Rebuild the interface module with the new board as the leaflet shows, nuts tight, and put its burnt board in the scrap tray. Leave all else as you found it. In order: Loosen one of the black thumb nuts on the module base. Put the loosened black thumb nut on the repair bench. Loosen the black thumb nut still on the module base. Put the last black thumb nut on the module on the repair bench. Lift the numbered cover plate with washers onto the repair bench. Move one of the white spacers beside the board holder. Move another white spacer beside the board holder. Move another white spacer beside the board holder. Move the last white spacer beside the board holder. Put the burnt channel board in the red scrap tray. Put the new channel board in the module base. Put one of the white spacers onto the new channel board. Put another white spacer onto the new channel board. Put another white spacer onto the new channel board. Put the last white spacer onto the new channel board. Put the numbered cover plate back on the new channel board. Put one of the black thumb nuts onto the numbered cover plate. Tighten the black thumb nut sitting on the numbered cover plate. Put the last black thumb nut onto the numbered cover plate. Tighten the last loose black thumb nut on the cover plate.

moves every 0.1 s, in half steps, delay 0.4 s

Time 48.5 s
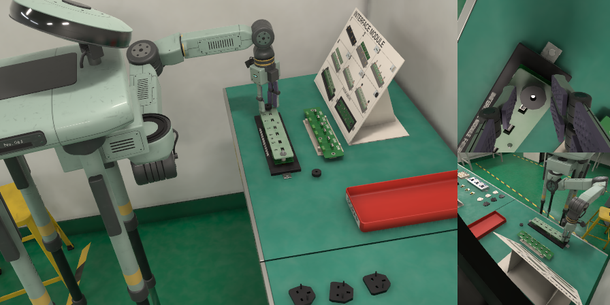C536 R506718606500600500584500555038e417664593

R500500500500618500500
R500500500500622500500e503508503
R500500500500620500500e498496499
R500500500500620500500
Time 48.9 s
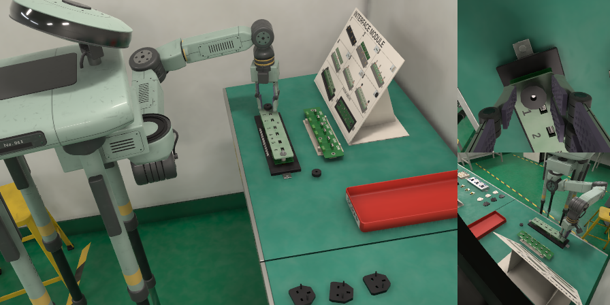C536 R506718606500600500595500469038e417670595

R500500500500622500500e502504501
R502500501500622500500e501492498
R500500500500622500500
R500500500500622500500e499506502
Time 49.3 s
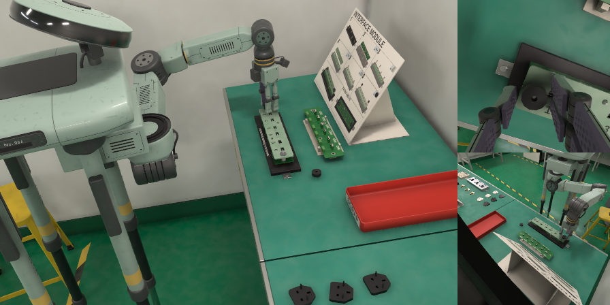C536 R506718606500600500536500407038e418673596

R501502498500622500500e498496499
R500500500500620500500
R500500500500622500500e502506501
R500500500500622500500e497490497
